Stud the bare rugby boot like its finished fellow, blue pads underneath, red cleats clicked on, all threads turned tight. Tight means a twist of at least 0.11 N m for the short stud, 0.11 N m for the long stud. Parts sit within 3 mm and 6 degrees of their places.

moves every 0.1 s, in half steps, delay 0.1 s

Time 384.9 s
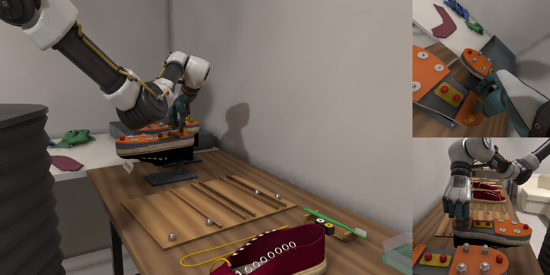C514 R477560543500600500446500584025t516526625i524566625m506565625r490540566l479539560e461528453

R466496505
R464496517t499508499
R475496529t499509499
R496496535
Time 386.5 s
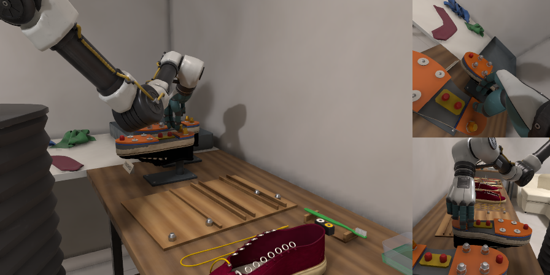C514 R472559545500600500446500584025t517525625i524566625m506565625r490540566l479539560e459530454

R514496531t498502499
R530496517
R535496498
R528496480t499500500
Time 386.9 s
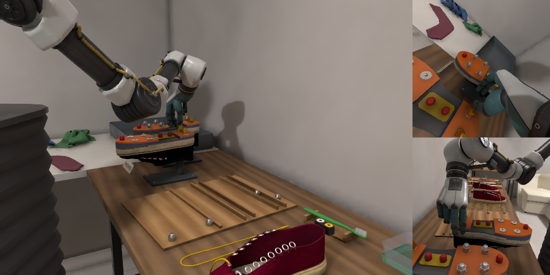C514 R475560551500600499446501584022t516528624i524566625m506565625r490540566l479539560e457526461

R513496469
R497498463
R480498467
R468500478t504496501
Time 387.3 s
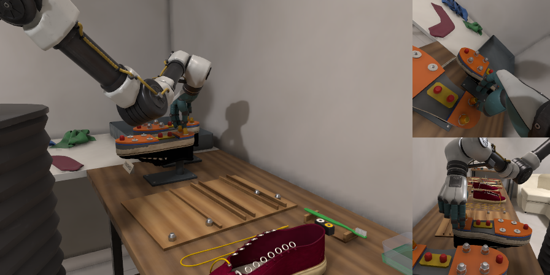C514 R478559545501600500446500584021t508530623i524566625m506565625r490540566l479539560e461528455

R458498493t508497501
R459498513t510502501
R473498528t508505500
R493496536t503504500
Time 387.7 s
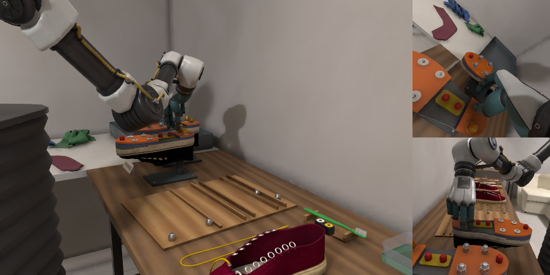C514 R471559546500600500446500584024t518527625i524566625m506565625r490540566l479539560e457529456

R513496530t498502499
R528496517
R534496500t497500500
R528496480
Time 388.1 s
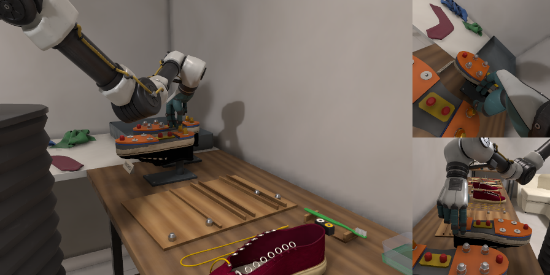C514 R475560551500600499446501584022t516529624i524566625m506565625r490540566l479539560e457526461

R515498469
R498498463
R481500463t501495501
R466498475t504494501
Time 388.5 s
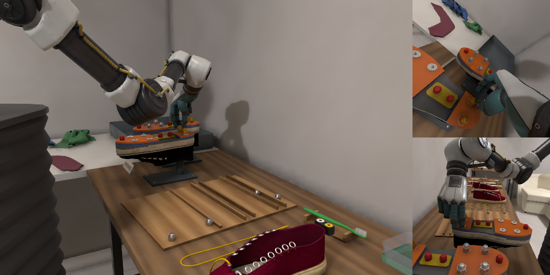C514 R478559545501600500446500584018t508533623i524566625m506565625r490540566l479539560e461528455

R458498491t509493502
R457498512t512498501
R469498527t510505500
R491496535t504505499
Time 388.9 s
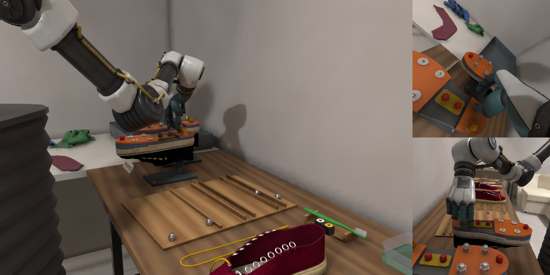C514 R472559545500600500446500584027t517524625i524566625m506565625r490540566l479539560e459530454

R514496531t499503499
R530496517t496502499
R532496499t496501500
R528496480
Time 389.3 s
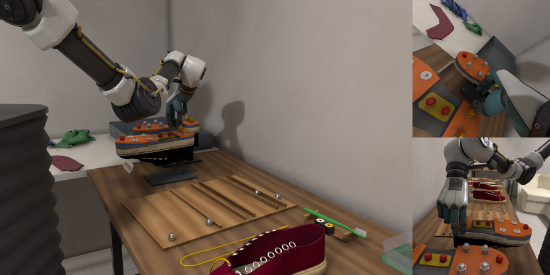C514 R475560551500600499446501584023t516528624i524566625m506565625r490540566l479539560e457526461

R515498469
R498498463
R488500464t501496501
R494500470t504495501
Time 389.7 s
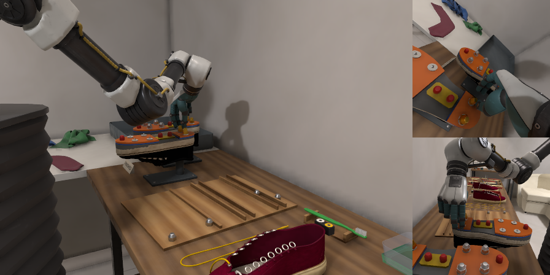C514 R478559546501600500446500584018t510532623i524566625m506565625r490540566l479539560e461527457

R499500480t508495501
R501498492t505498501
Rt501500500
Rt499502500
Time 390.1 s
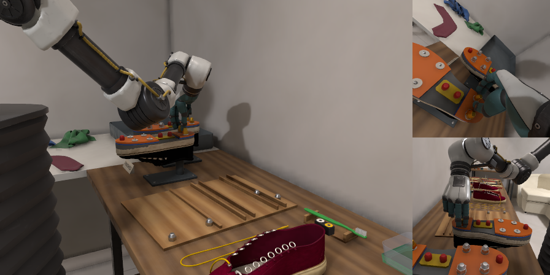C514 R478560542500600500446500584025t517526625i524566625m506565625r490540566l479539560e463528452

hold
Rt499504500i500498500m500497500
Rt499505500i500496500m500495500
Rt499505500
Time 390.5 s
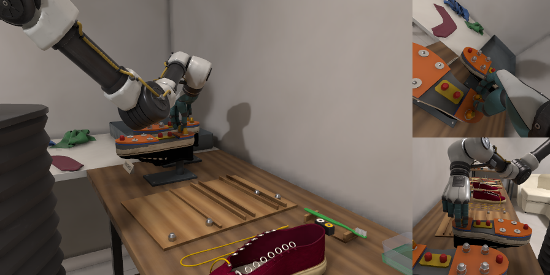C514 R478560543500600500446500584019t515530625i524564625m506563625r490540566l479539560e463528452

Rt500501500i500496500m500495500
Ri500496500m500495500
Rt500499499i500496500m500495500
Ri500496500m500495500
